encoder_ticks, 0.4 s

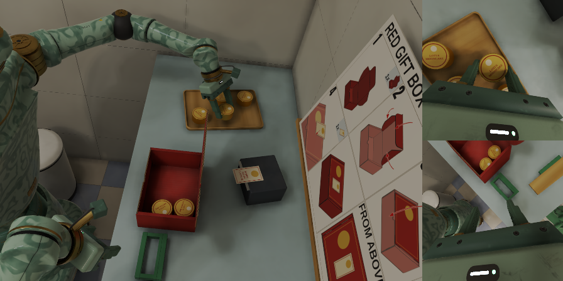R joints 80 58 -25 123 -124 126 -44, 476 -239 199, 25 44 -86, 87 -50 0, 61. L joints 106 50 -89 72 -104 71 -32, 712 328 50, 41 -27 -87, -55 -84 0, 56. Torso joints 167. Base. Camera 660 -527 919, 2 63 -77, 99 9 9
2953,2711,1760,3447,636,3485,1543,61,3250,2623,1033,2873,859,2855,1679,56,167,0,0,2048

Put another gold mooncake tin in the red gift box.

2953,2711,1760,3447,637,3485,1543,61,3334,2671,1029,3143,773,2942,1892,46,167,0,0,2048
